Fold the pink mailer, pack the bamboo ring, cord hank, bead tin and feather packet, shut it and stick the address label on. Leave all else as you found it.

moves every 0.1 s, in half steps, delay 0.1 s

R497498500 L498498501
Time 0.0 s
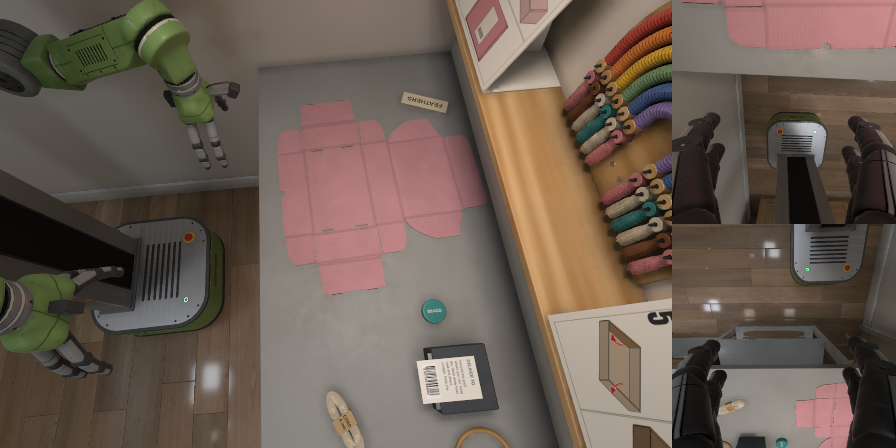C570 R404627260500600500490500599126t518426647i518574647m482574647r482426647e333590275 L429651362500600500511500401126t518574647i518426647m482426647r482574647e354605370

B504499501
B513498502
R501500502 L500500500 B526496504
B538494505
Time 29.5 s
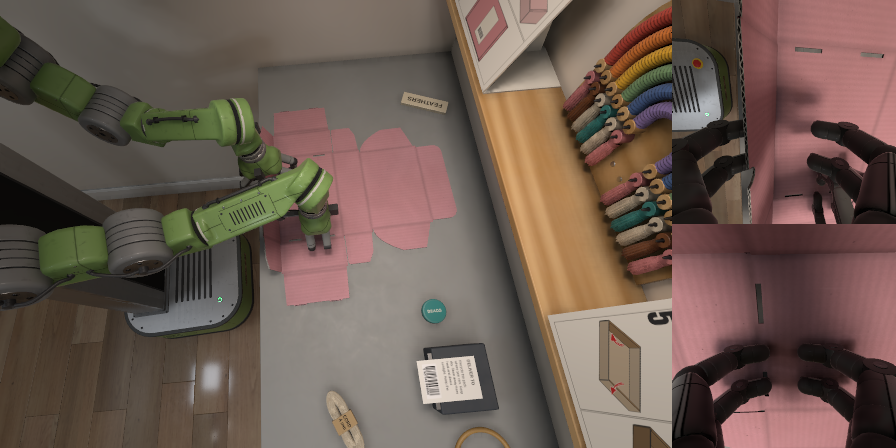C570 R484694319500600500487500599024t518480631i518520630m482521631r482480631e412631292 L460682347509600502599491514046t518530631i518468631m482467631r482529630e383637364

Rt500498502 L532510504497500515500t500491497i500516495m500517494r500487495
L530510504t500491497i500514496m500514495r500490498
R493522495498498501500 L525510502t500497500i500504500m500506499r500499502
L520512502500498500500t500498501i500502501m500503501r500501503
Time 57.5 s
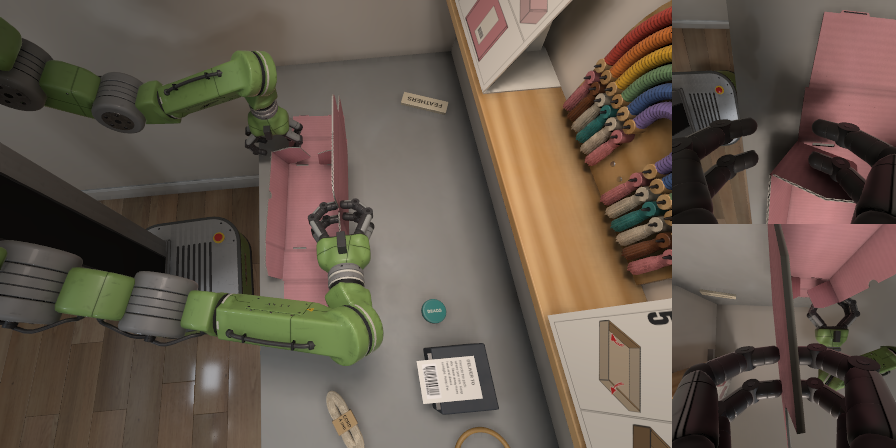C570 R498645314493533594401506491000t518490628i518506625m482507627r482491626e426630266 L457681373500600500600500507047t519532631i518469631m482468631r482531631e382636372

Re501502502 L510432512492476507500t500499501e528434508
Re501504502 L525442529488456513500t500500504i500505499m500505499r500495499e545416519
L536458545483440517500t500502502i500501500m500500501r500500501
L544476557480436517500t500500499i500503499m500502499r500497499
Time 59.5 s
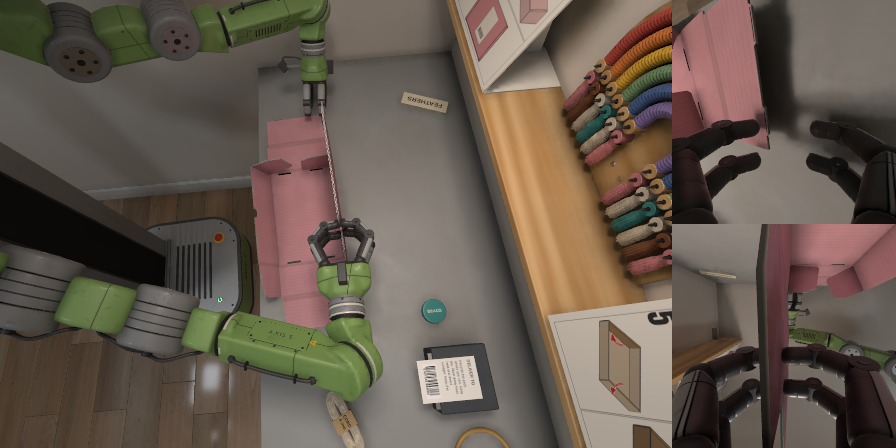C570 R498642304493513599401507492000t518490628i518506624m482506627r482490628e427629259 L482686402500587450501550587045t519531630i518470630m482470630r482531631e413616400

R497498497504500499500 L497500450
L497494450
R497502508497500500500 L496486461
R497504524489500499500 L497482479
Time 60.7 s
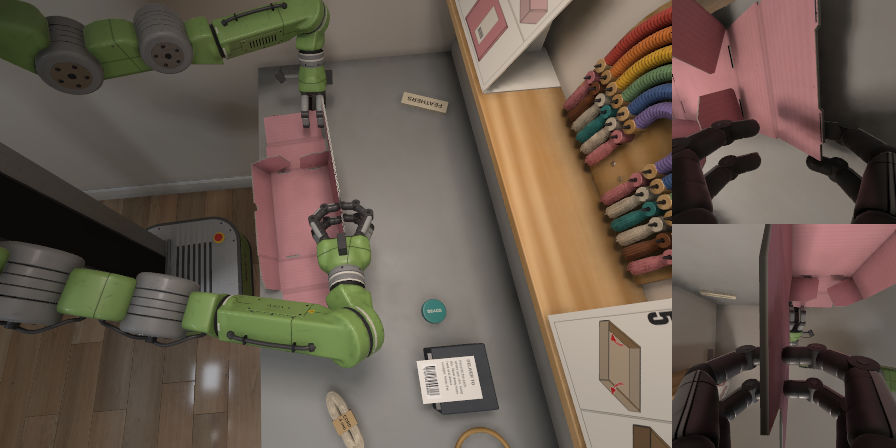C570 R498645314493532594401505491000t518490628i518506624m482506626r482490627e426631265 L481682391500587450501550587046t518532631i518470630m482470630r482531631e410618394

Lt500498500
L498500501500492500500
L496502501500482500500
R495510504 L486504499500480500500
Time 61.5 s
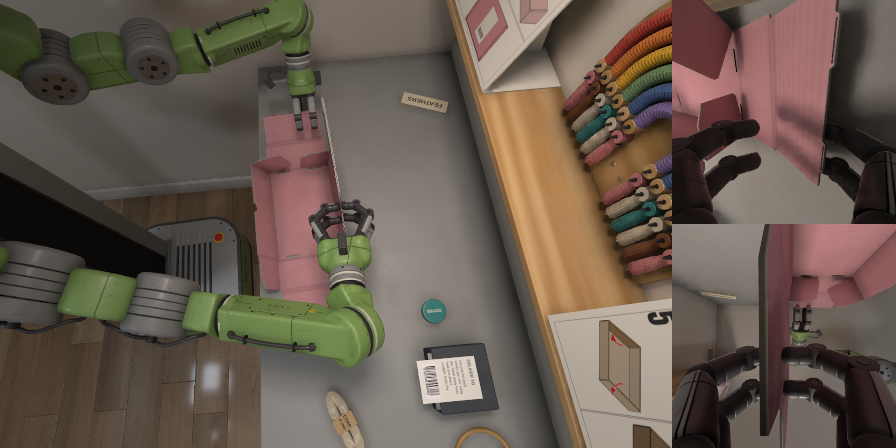C570 R498645314493532594401505491000t518490628i518506624m482506626r482490627e426631265 L473683389507587451489549586044t518530631i518470630m482470630r482531631e397624390

L448490479t501500499
L462482480t500500499r500499499
Rr500515490 L479474481498500501500
L493464480
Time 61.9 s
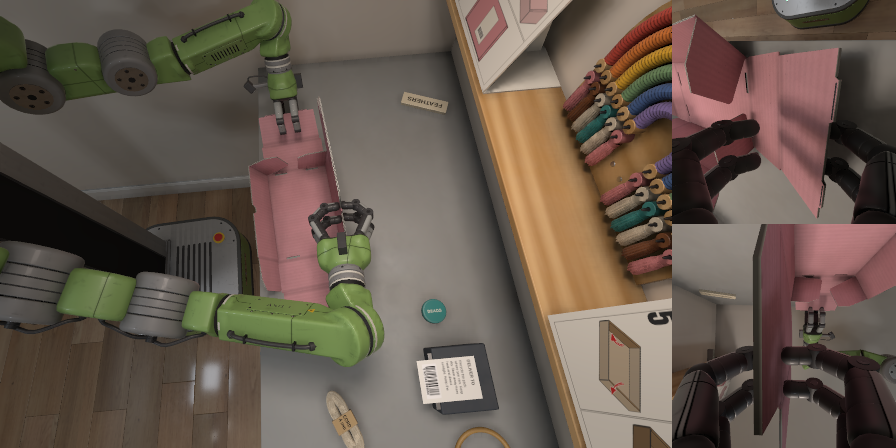C570 R498645314493532594401506491000t518490628i518506624m482506626r482490627e426631266 L465679385508587451487549586044t519530630i518470630m482470630r482531631e388625386

L501452470501500502500
Rt501506496 L505448459504500502500
L506450452507500502500
L507454447510502502500
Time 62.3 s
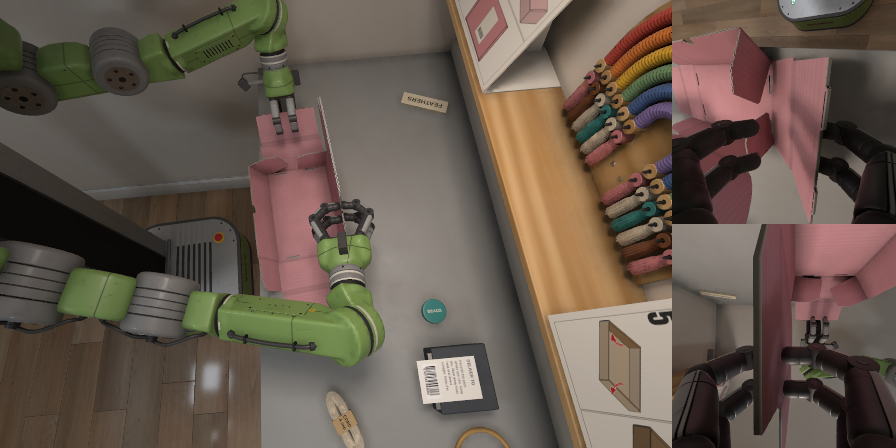C570 R498645314493532594401505491000t519490628i518506624m482506626r482490627e426631266 L466670377508588454486547587044t519530630i518470630m482470630r482531630e388621383

Rm500491496e498500501 L509460443510502502500e508490475
L509468437508500501500
L509476434508500501500
Rr500516489 L510484431507500502500
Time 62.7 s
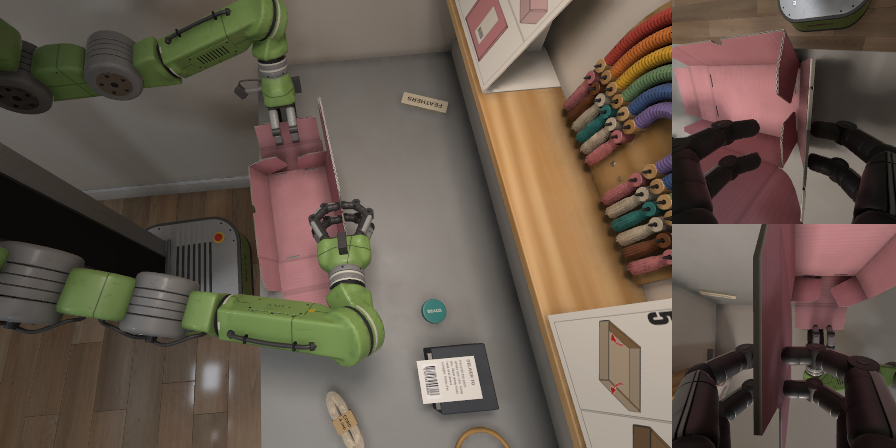C570 R498645314493532594401506491000t519490628i518506624m482506626r482490627e426630266 L468663364507592461486540591044t519530630i518470630m482470630r482531630e388619378

L511490430504500502500
L508502433504500502500
L508512438r500499500
L507522447
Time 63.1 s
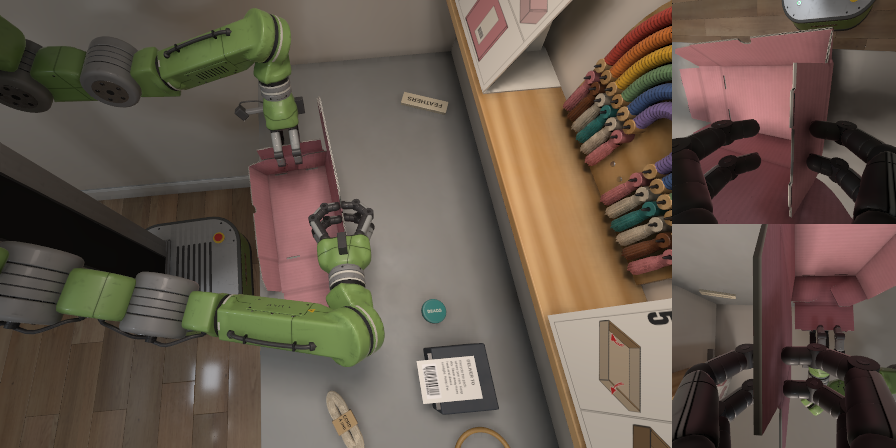C570 R498645314493532594401506491000t519490628i518506624m482506626r482490627e426630266 L470663351506593464485536592044t519530630i518470630m482470630r482531630e390618372

L506532455t500500501
Rt499507495 L504538465
L502540475r500497500
Rm500491497 L500536484
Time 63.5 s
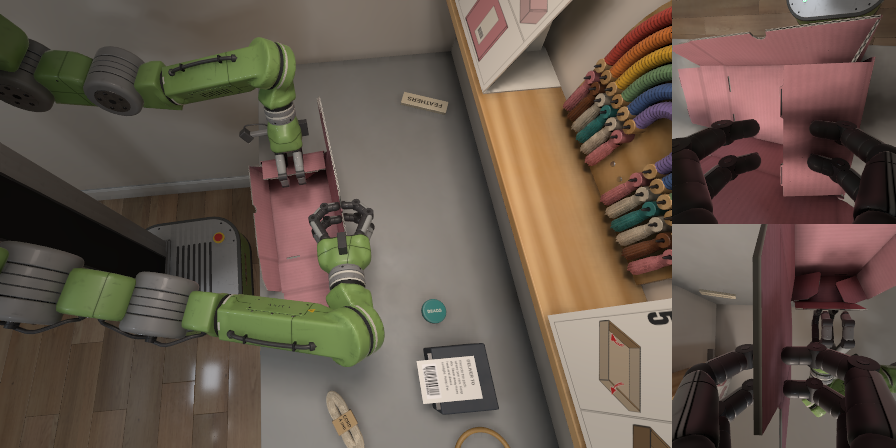C570 R498645314493532594401506491000t518490628i518506624m482506626r482490627e426630266 L471670343506593464485537592045t519530631i518470630m482470630r482531630e391622370

L499526493r500498501
L498512504t500495501i500504501m500504501r500495501
L496498517t500494499i500509498m500509498r500492498
L494486529t500488496i500518493m500518493r500483493
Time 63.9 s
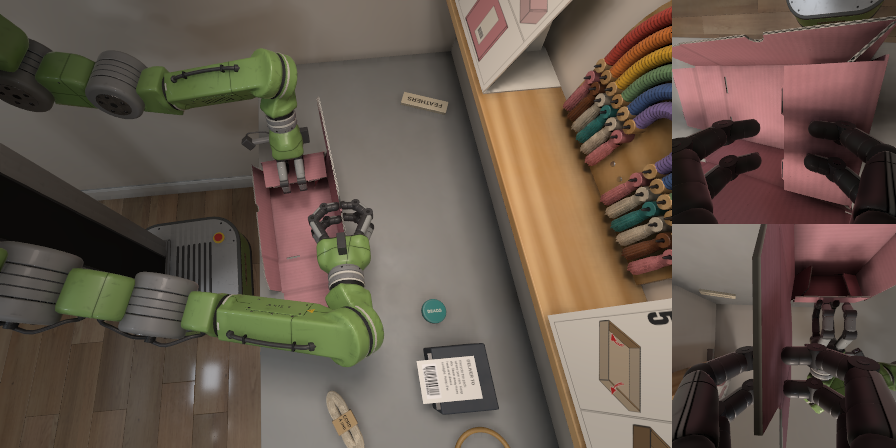C570 R498645314493532594401506491000t518490628i518506624m482506626r482490627e426630266 L471671343505593464485536592038t519527630i518473630m482473630r482526630e391622370

L493472541t500485494i500522489m500522489r500479489
L491464548t500490497i500514494m500514494r500486494
L490460550t500508503i500489506m500489506r500512506
L490464550t500514507i500481510r500517509
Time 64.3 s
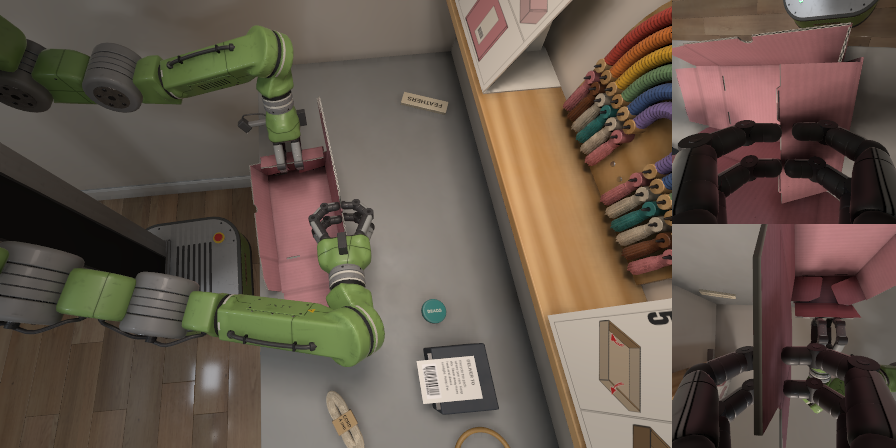C570 R498645314493532594401506491000t518490628i518506624m482506626r482490627e426630266 L470665352506593463486537592011t519516626i518489624m482489624r482510624e390619373

L494472545t500514506i500483508r500516507
L495488525t500504502i500494502r500510503
L498496510t500499499i500500499
Lr500504501
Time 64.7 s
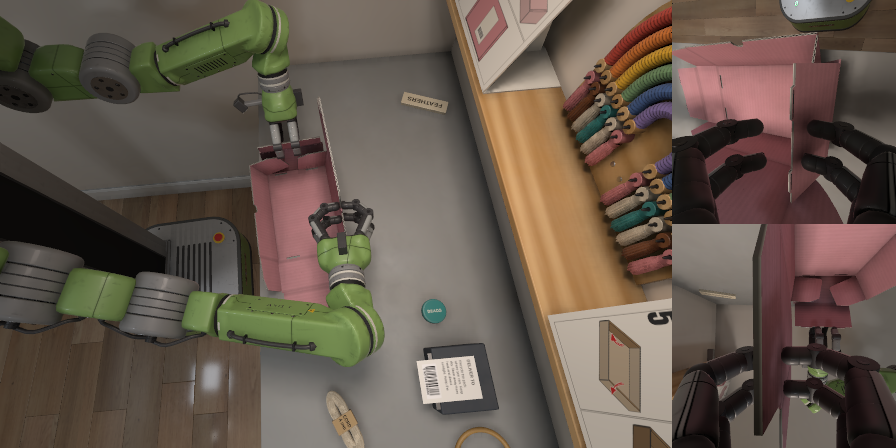C570 R498645314493532594401506491000t518490628i518506624m482506626r482490627e426630266 L469661358506593463485537592038t519527631i518474631m482475630r482527631e389617375

hold
R498498501500500500500 Lt500499500r500499500
Lr500497499
Rr500516488
Rm500492497 Lt500499500
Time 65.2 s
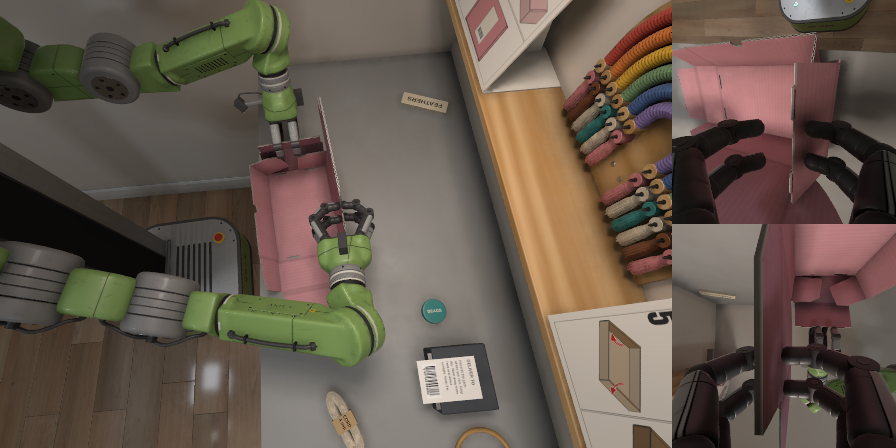C570 R498645314493532594401505490000t518490628i518506624m482506626r482490627e426630266 L469661358506593463485537592036t519526631i518474631m482475630r482527631e390617375

hold
Lr500499500
L495496507
L495492515499500498500
L492488531
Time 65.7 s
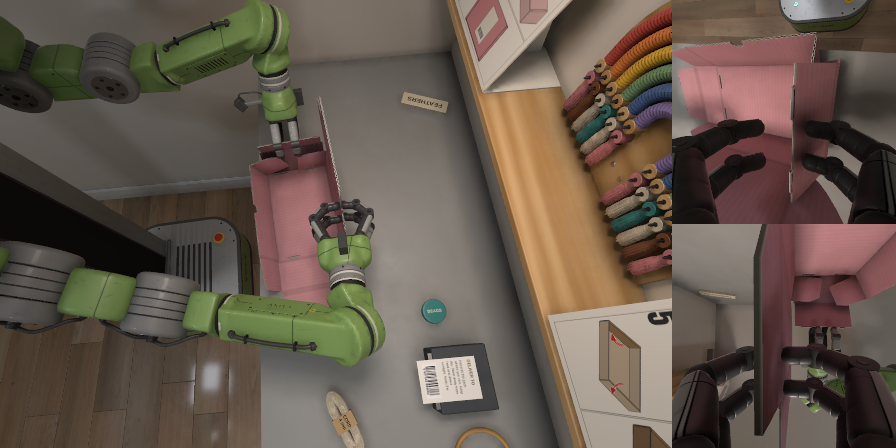C570 R498645314493532594401505490000t518490628i518506624m482506626r482490627e426630266 L469661359506593463486537592035t519525631i518474631m482475630r482526631e389617375

Re503496500 L489488546499502498500e502506517
L489488557497514490500e497514521
Re503500500 L487488561495532475500e487522525
L487482559493546464500
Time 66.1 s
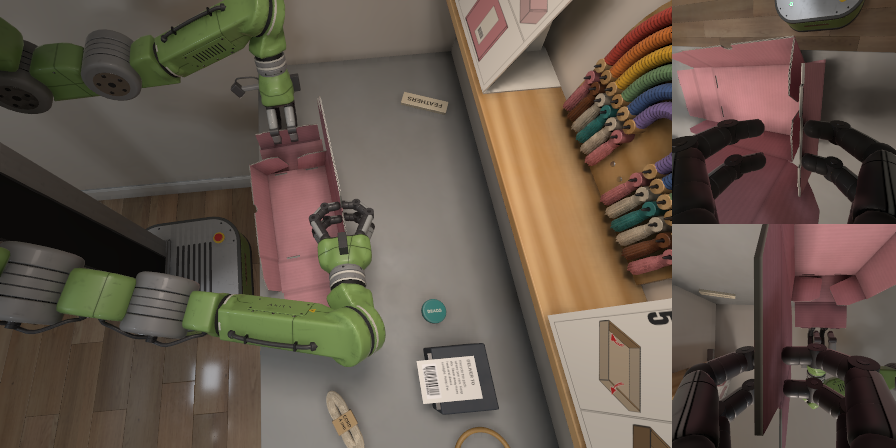C570 R498645314493532594401505491000t518490628i518506624m482506626r482490627e426630266 L467658368508592461494540592035t519525631i518474631m482475630r482526631e387619379

L489468549493550461500
R497500500 L492456536493550461500
L493446522493550461500
L498442513492550460500
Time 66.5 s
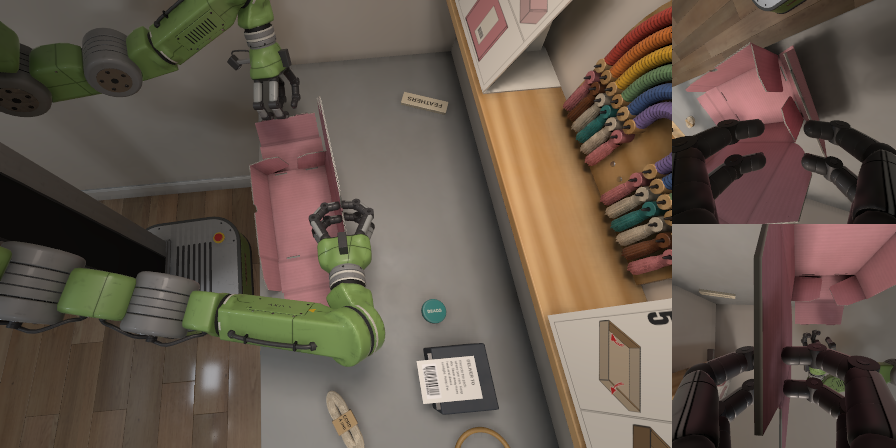C570 R498645314493532594401505491000t518490628i518506624m482506626r482490627e426630266 L466651377518586452537540584035t519525631i518474631m482475630r482526631e385620384

L502440509492550460500
L514446504493550461500
L527454498493550461500
L540466495492550462500
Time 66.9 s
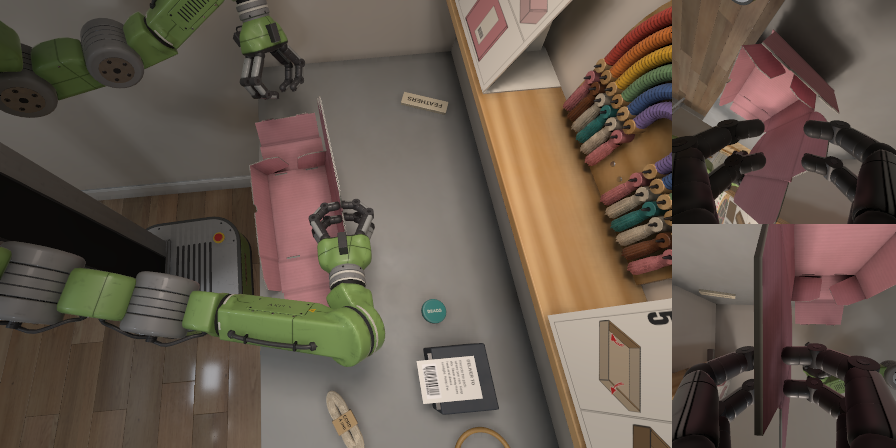C570 R498645314493532594401505491000t518490628i518506624m482506626r482490627e426630266 L468639378522577440574527562035t519525631i518474631m482475630r482526631e389617388

L550478494492550462500
L557486490492550460500
L559492486492548460500
L554500480494536468500
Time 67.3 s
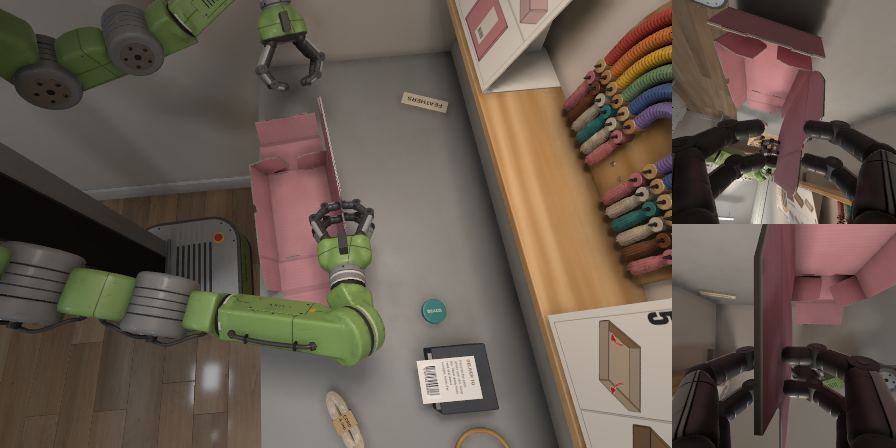C570 R498645314493532594401505491000t518490628i518506624m482506626r482490627e426630266 L479635376517568428596506529035t519525631i518474631m482475630r482526631e402615393

L545512472497520481500
L532518470
Rm500492498r500516487 L519516476
L508512485
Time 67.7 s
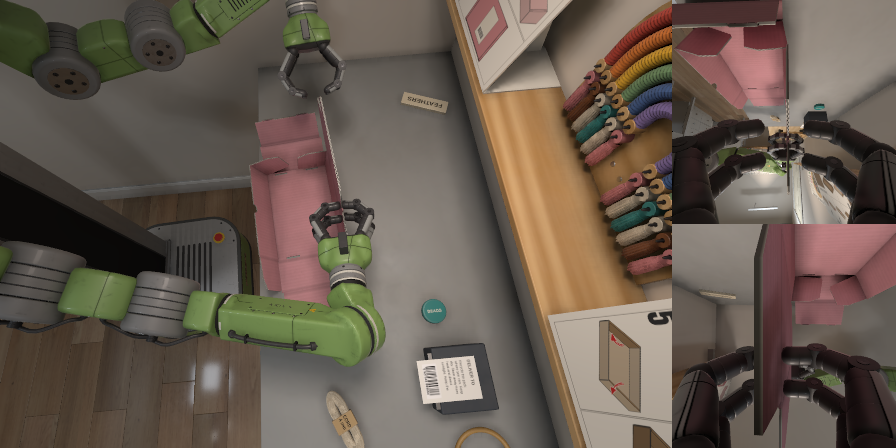C570 R498645314493532594401505491000t518490628i518506624m482506626r482490627e426630266 L487637371514564425599496515035t519525631i518474631m482475630r482526631e408616392

hold
Rm500492497
hold
hold
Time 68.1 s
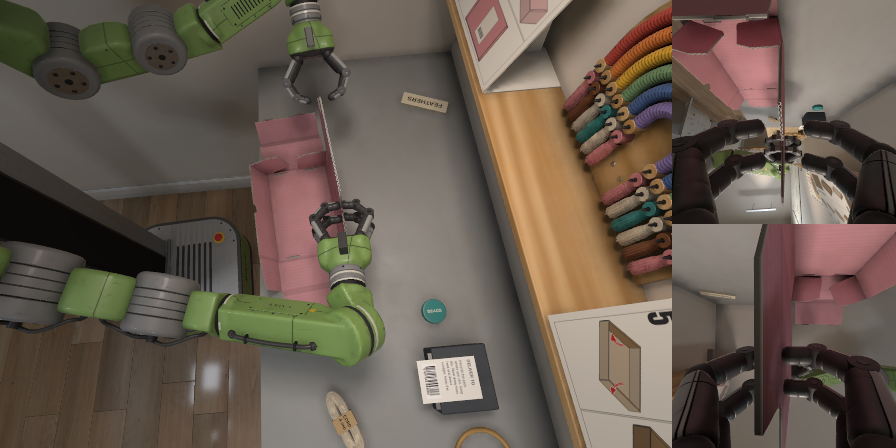C570 R498645314493532594401505491000t518490628i518506624m482506627r482490627e426630266 L488638370515564425599496516035t519525631i518474631m482475630r482526631e408617392

hold
hold
L496498498
hold
L496498498
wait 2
L498506491
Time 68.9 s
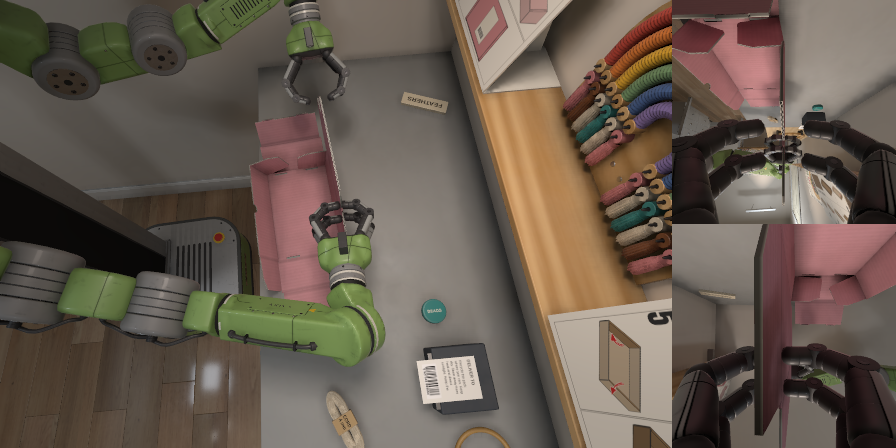C570 R498645314493532594401505491000t518490628i518506624m482506627r482490627e426630266 L488638370515564425599496516035t519525631i518474631m482475630r482526631e408617392

L500514482
L501524470498498501500
L503526466
L501530465500496500500
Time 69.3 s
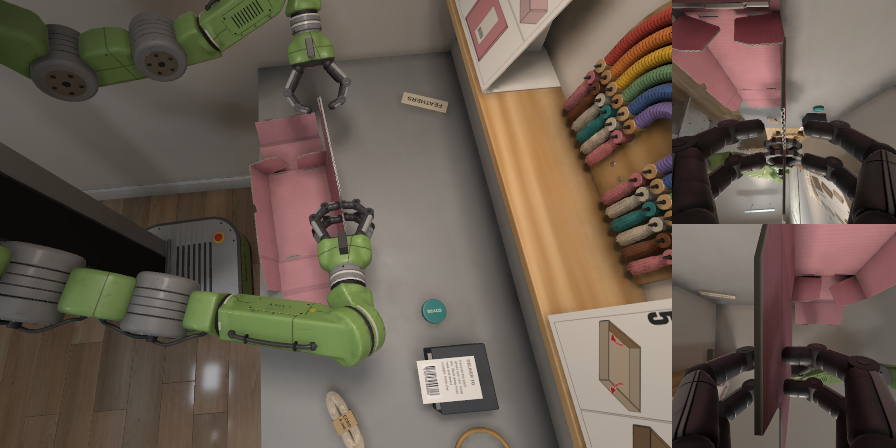C570 R498645314493532594401505491000t518490628i518506624m482506627r482490627e426630266 L489642365515564425599496517035t519525631i518474631m482475630r482526631e407620389

L501528465500496500500
L499522472
L500514482500498500500
L499508490
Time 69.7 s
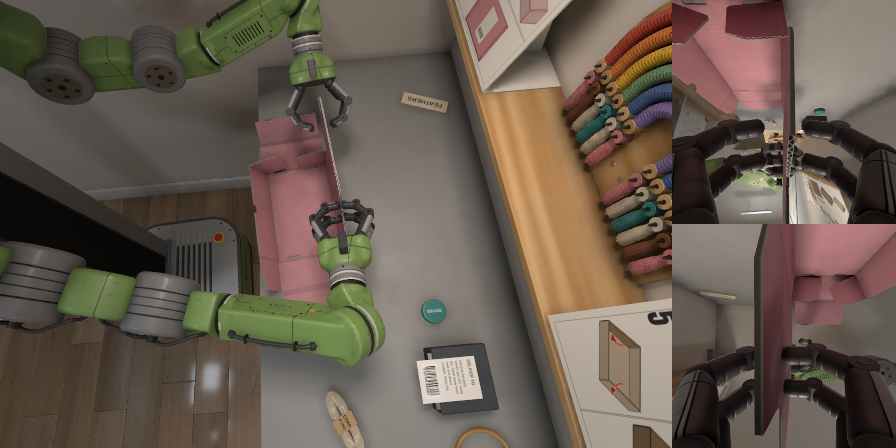C570 R498645314493532594401505491000t518490628i518506624m482506627r482490627e426630266 L489647359516564425598497519035t519525631i518474631m482475630r482526631e406624386

hold
hold
Lt500498500i500503500m500503500r500497500
Lt500496500i500505500m500505500r500495500
Lt500496500i500505500r500495500
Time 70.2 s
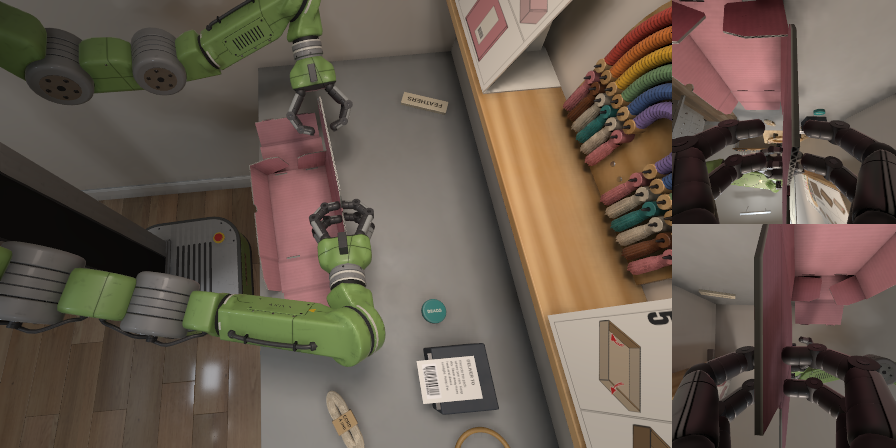C570 R498645314493532594401505491000t518490628i518506624m482506627r482490627e426630266 L489648358517564425598497519031t519523631i518476631m482477630r482524631e406624386

Lt500497500i500505500m500505500r500495500
Lt500498500i500505500m500505500r500495500
Lt500498500i500505500m500505500r500495500
Rm499492496 Lt500497500i500505500m500505500r500495500
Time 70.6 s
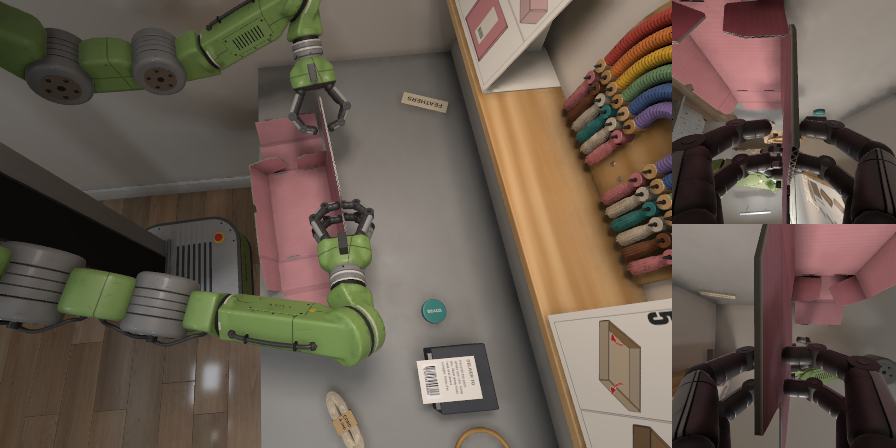C570 R498645314493532594401505491000t518490628i518506624m482506627r482490627e426630266 L489648358517564425598497519022t519520631i518482631m482483630r482518631e406624386

Rm499492496 Lt500496500i500505500m500505500r500495500
Rm499492496 Lt500496500i500505500m500505500r500495500
Rm499492496 Lt500496500i500505500m500505500r500495500
Rm499492496 Lt500496500i500505500m500505500r500495500
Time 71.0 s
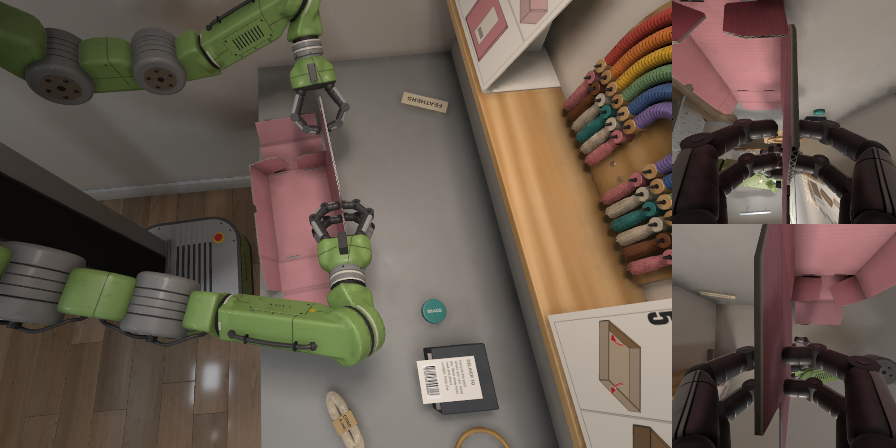C570 R498645314493532594401505491000t518490628i518506624m482506627r482490627e426630266 L489648358517564425598497519012t519515631i518488631m482488631r482512631e406624386

Rm499492496 Lt500496500i500505500m500505500r500499500
Rm499492496 Lt500496500i500505500m500505500r500501500
Ri499488491m499491496r499516487 Lt500495500i500505500m500505500
Ri499488491m499492496r499516487 Lt500495500
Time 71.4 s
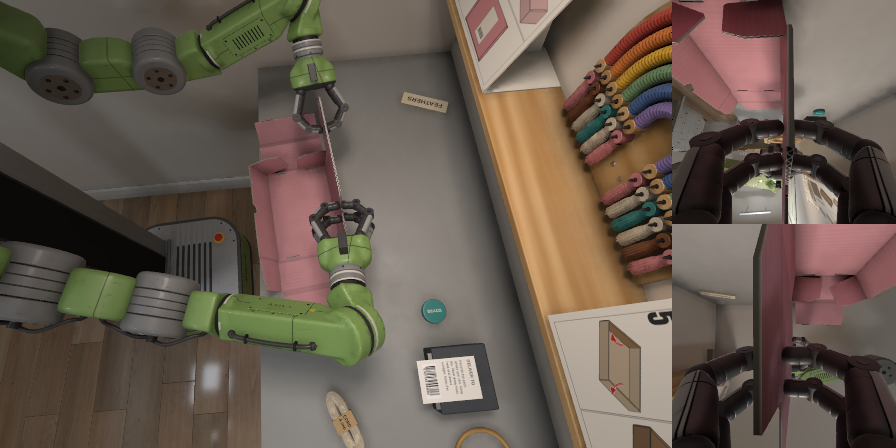C570 R498645314493532594401505490000t518490628i518506624m482506627r482490627e426630266 L489648358517564425598497519001t519511631i518493631m482494631r482512631e406624386

Rm499492496r499516487 Lt500498498i500503498m500503498r500496498
Rm499492496r499516487 Lt500493494i500511492m500511492r500487492
Rm499491496r499516487 Lt500488490i500519485m500519485r500480486
Rt500505497i499491494m499493497r499513491 Lt500486490i500520484m500520484r500479486
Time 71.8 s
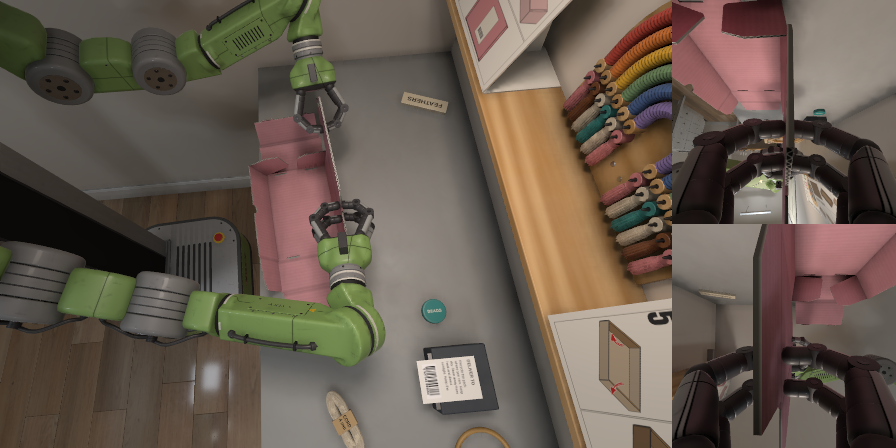C570 R498645314493532594401505490000t518490628i518506625m482506627r482490627e426630266 L489648358517564425598497519000t519509630i518495630m482495630r482510629e406624386

Rt500502499i500496498m500498499r500505497
Rt500499500i500501500m500501500r500499500
Rt500499500
Rt500498500i500502500m500502500r500498500
Rt500497499i500503500m500503500r500498500
Rt500494500i500507502m500508501r500494501
Rt500492501i500510503m500511502r500490502
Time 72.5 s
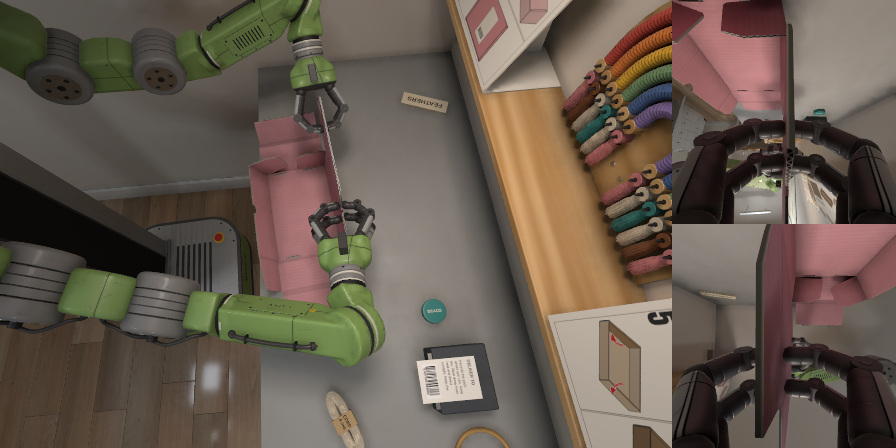C570 R498646314493532594401505491005t518487628i518508625m482509627r482488627e426630266 L489648358517564425598497519000t519509630i518495630m482495630r482510629e406624386

Rt500493502i500510505m500510503r500492503
Ri500508504m500507502
hold
Rt501499501m500502501
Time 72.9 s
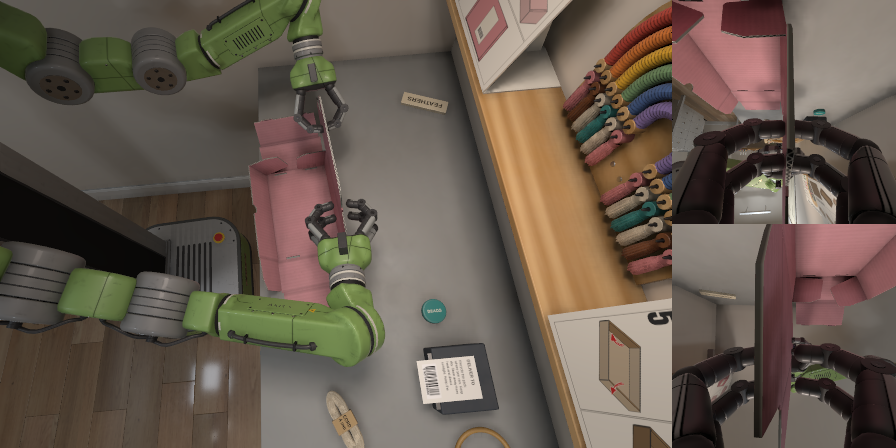C570 R498646314493532594401505491023t518479630i518519630m482519630r482480630e426630266 L489648358517564425598497519000t519509630i518495630m482495630r482510629e406624386

R497496497i500502501m500502501r500499501
R498492483t500494501i500507501m500507501r500493501 L497504500
R501488465t500493500i500508500m500508500 L496508501
R502486456i500506500m500506500r500494500 L487508498
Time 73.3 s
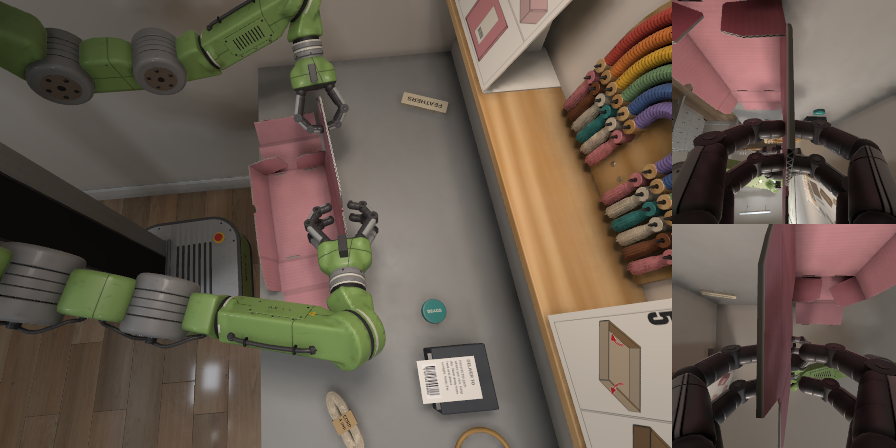C570 R498644311493532594401506491034t518474631i518525631m482525631r482475631e426629264 L489648358517564425598497519000t519509630i518495630m482495630r482510629e406624386

R502486453i500503500 L479508497502500499500
R503486455 L475508495500500497500
R503486458 L476508497500500497500
R499490474 L482508497
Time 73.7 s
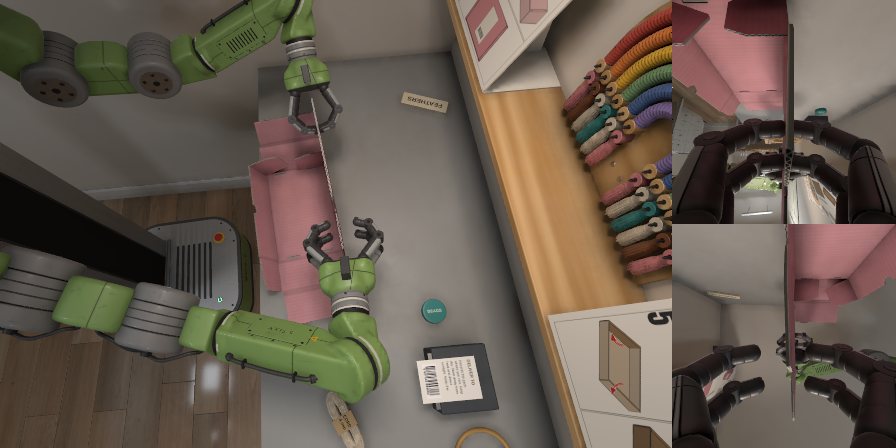C570 R499642301493532594401506491039t518472631i518528631m482528631r482472631e428626259 L486648358519564425598494519000t519509630i518495630m482495630r482509629e402627385

R498496491
hold
hold
hold
R499508477487500500500
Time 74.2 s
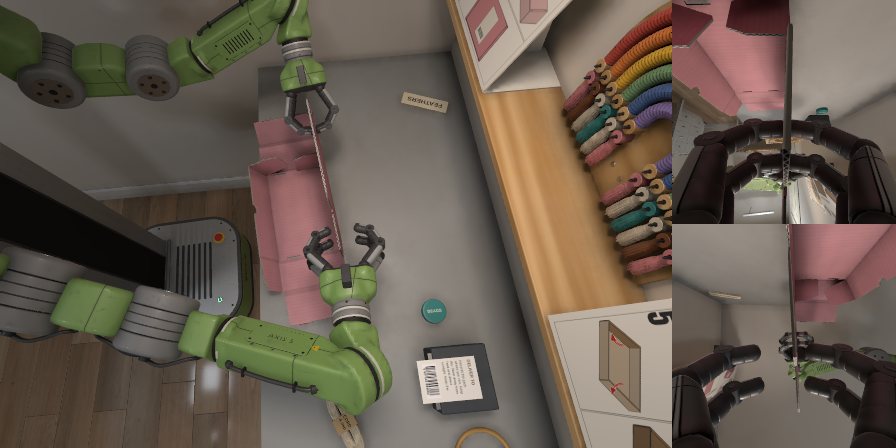C570 R499641300493532594401506491040t518472631i518528631m482528631r482472631e428625259 L485648358519564425598493518000t519509630i518495630m482495630r482509629e401627385

R499522453474502504500
R502546441461502504500
R504568444454502505500
R509584458449502505500
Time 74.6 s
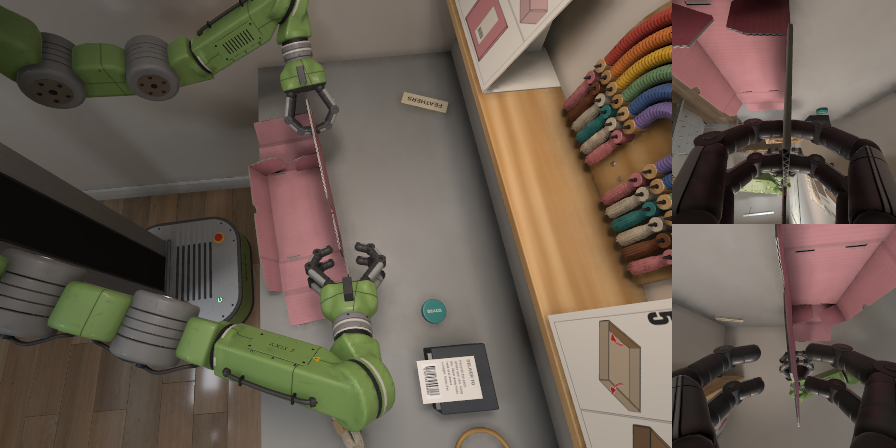C570 R500651289493553584400500491040t518472631i518528631m482528631r482472631e430623256 L485648358519564425598493518000t519509630i518495630m482495630r482509629e401627385

R512594477447502506500
R510600502447502506500
R502598524449502505500
R496592548457502502500
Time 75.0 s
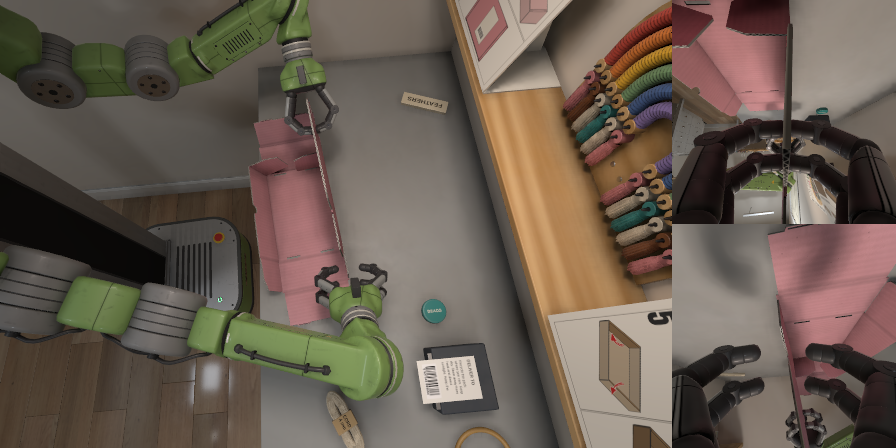C570 R502672287490579560401493493040t518472631i518528631m482528631r482472631e432625262 L485648358519564425598493519000t519509630i518495630m482495630r482509629e401627385

R491582563472502501500
R490562556486502499500
R489542536493502498500 Lm500521484r500480488
R478520511497502500500
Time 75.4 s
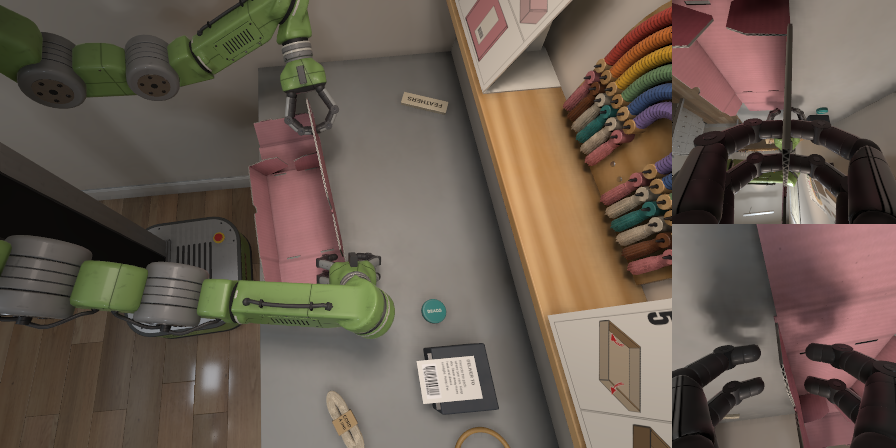C570 R500686297490586549401491495040t518472631i518528631m482528631r482472631e429631270 L485648358518564425598493518000t519509630i518495630m482495630r482509629e401627385

R466506495498506501500
R461498491497516505500
R461496497495524510500
R463496503495528512500
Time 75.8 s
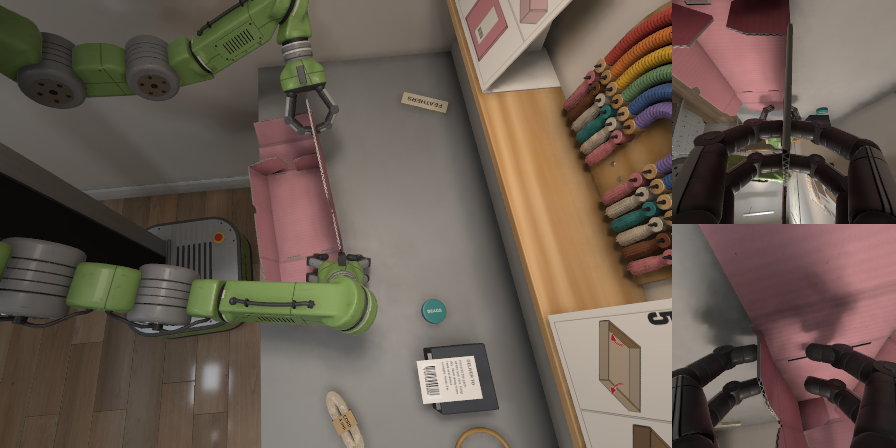C570 R493687296492587548401488506040t518471631i518528631m482528631r482472631e421637271 L485648358519564425598493518000t519509630i518495630m482495630r482509629e401627385

R465498509496530511500
R469498513496534511500t500501500
R470498518495536512500
R475498524493544514500t500502499
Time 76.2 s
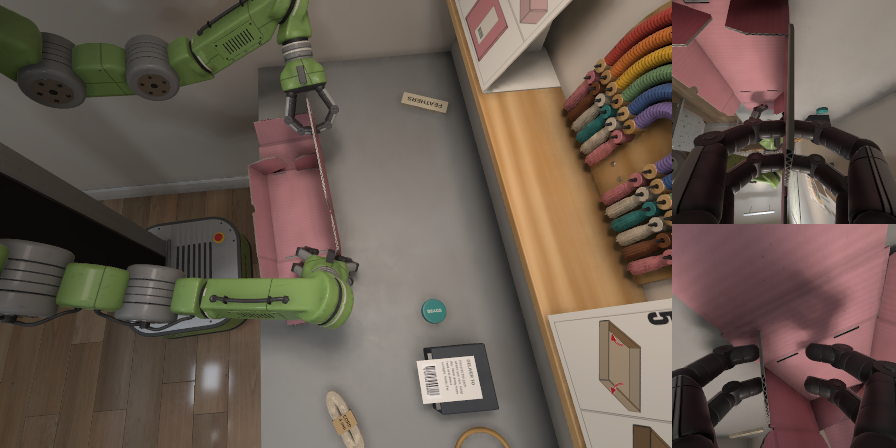C570 R487686298497589546406481530040t518471631i518528631m482528631r482471631e413642272 L485648358518564425598493518000t519509630i518495630m482495630r482509630e401627385

R478498530492550512500
R480498533491554511500
R483498536491554511500t500499500r500502500
R489500536492552509500
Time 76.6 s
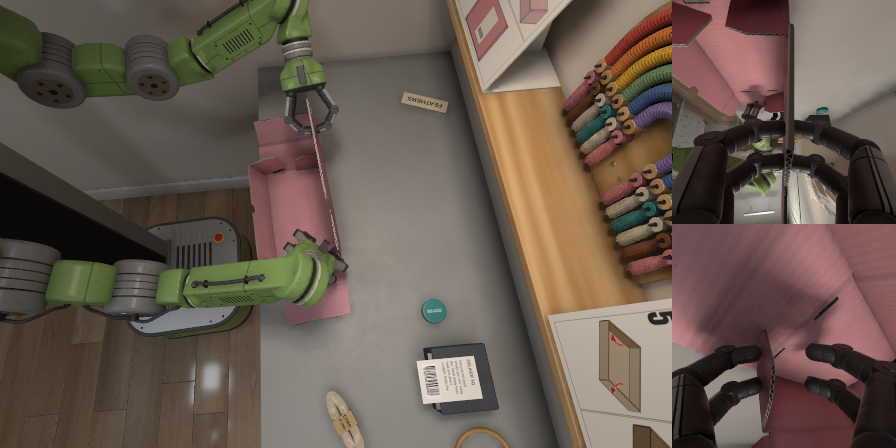C570 R484686304506592540426477564039t518473630i518528631m482528631r482470631e405646276 L485648358518564425598493518000t519509630i518495630m482495630r482509630e401627385

R492502536491550505500r500503500
R494504536487546498500
R496504535486540493500r500504499
R500504534484538493500
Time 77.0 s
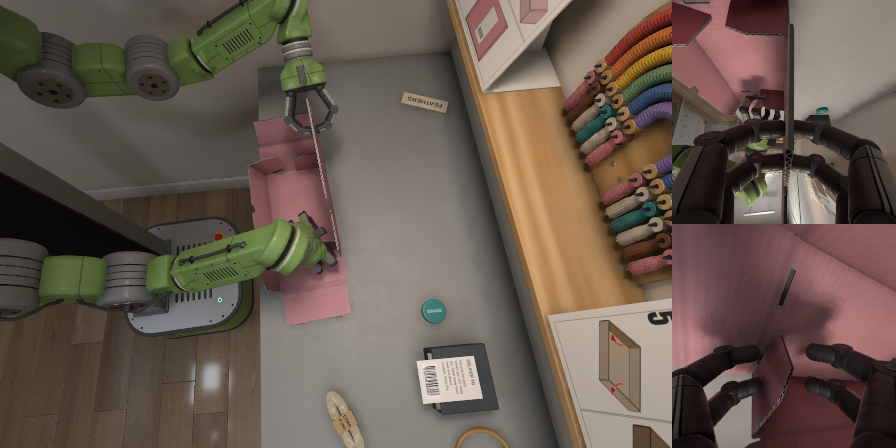C570 R483687310518594528452483586040t518472630i518528631m482528631r482471631e398648280 L485648358518564425598493518000t519509630i518495630m482495630r482509630e401627385

R503504534483536496500
R506502534485530497500
R506500532489522499500
R508500530492514499500
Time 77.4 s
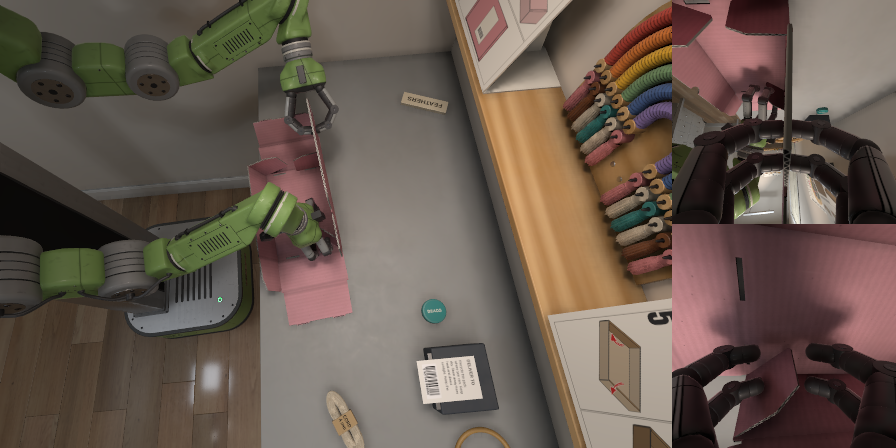C570 R484688317524596513472494596040t518472630i518528631m482528631r482472630e398647285 L485648358518564425598493519000t519509630i518495630m482495630r482509630e401627385

R508500530493510498500
R513500531493510498500
R516500528493508498500
R518500518
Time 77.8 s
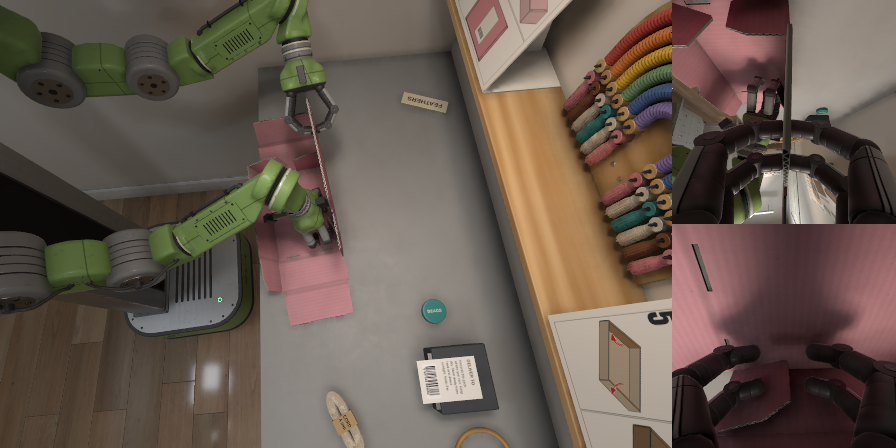C570 R487688323526596506479499598040t518472630i518528631m482528631r482473630e402645289 L485648358519564425598493519000t519509630i518495630m482495630r482509630e401627385

R514496507498502501500t500503500i500497500m500497500r500503500
R493486495t500505500i500495500m500495500r500505500
R471470488500498500500m500495500
R451456476499490498500t500504500i500495500m500495500r500504500
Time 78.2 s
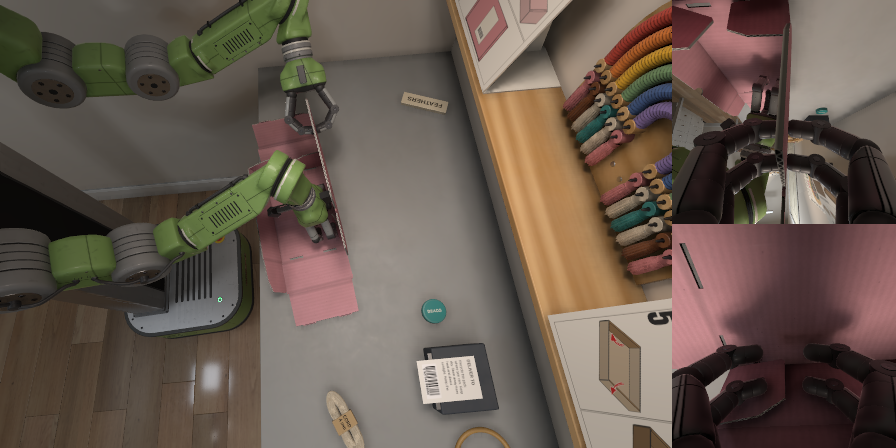C570 R486685323525597505480500598032t518476630i518524631m482524631r482477630e402645290 L485648358519564425598494519000t519509630i518495630m482495630r482509630e401627385

R441446469496478501500
R441444459491460502500t500502500
R444446450487444503500t500499500r500501500 Lm501521482
R443460443485438505500t500502498i500493497m500493497r500506497
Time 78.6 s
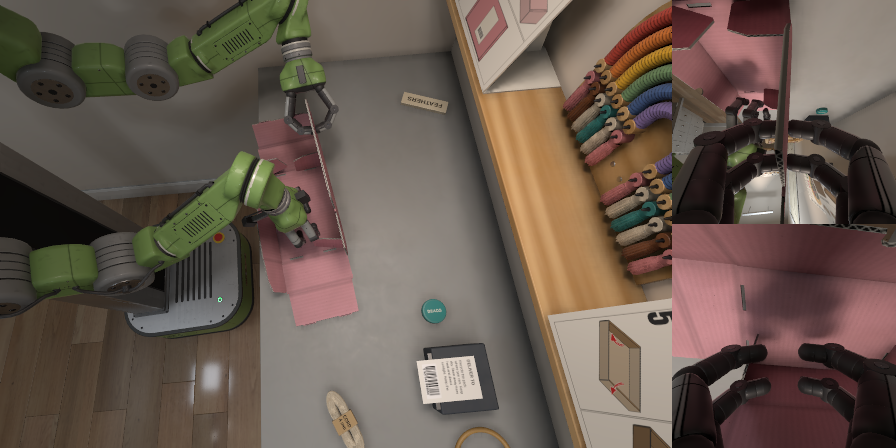C570 R474674315524597507456505589026t518478630i518521630m482521631r482479630e394645285 L485648358519564425598494519000t519509630i518495630m482495630r482509630e401627385

R438478440485436505500t500499500i500499500m500499500r500500501
R434492438485436505500t500503499i500495498m500495498r500504499
R431500438485436505500t500501501i500503501m500503501r500498501
R431504438485436505500i500503501m500503501r500498501e442498476
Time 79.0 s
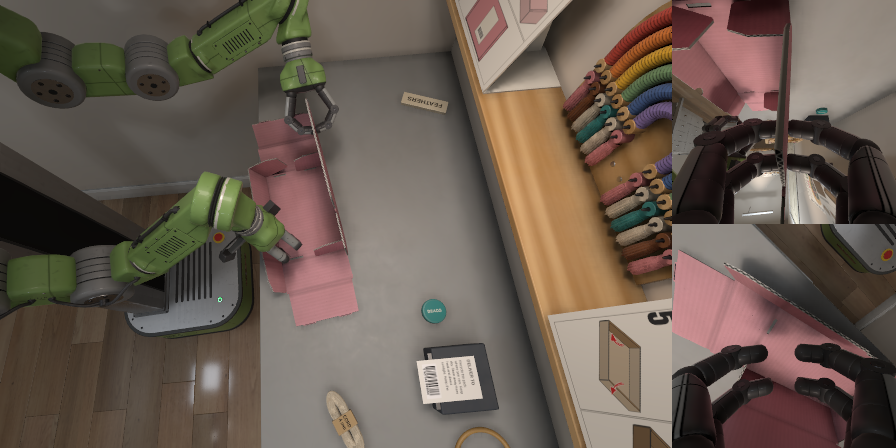C570 R461671303519598507421511560021t518479630i518517629m482517629r482482629e384647279 L485648358519564425598494519000t519509630i518495630m482495630r482509630e401627385

R431506438485436505500
R431504438485436505500
R429506439485436505500
R429504439487436503500
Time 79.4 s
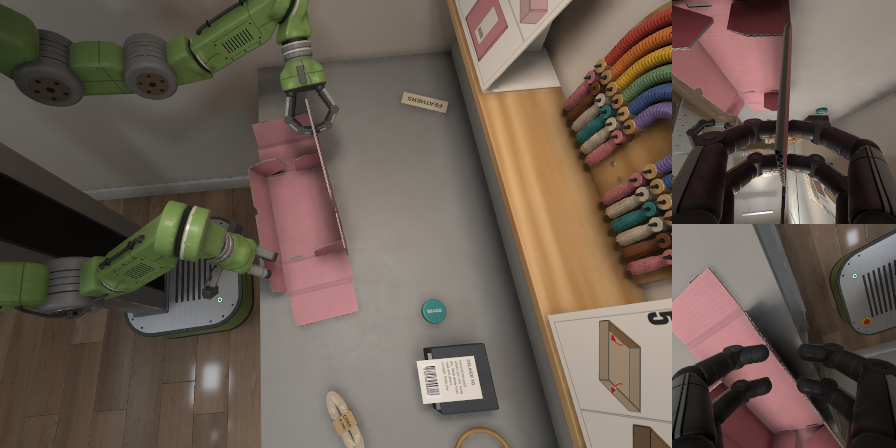C570 R447672290514599505403513519025t518479630i518520630m482520630r482480631e372647275 L485648358519564425598494519000t519509630i518495630m482495630r482509630e401627385

R432504442487438503500
R447504453488450505500
R463504469493466504500
R480502483495484504500
